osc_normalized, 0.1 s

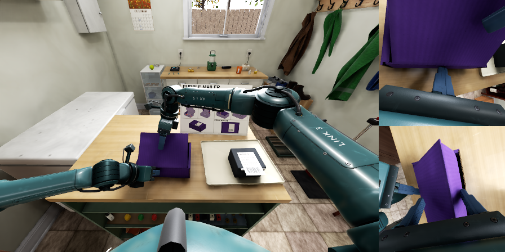R 514 69 150, -9 28 -96, 98 -12 -13, 80. L 412 102 62, 43 -47 -77, -33 -88 35, 0. Base. Camera 115 -8 539, 78 -7 -63, -9 -100 0

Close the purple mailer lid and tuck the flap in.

[0.009, -0.004, -0.063, 0.000, 0.000, 0.000, -0.45, 0.000, 0.000, 0.000, 0.000, 0.000, 0.000, 0.99, 0.000, 0.000, 0.000]
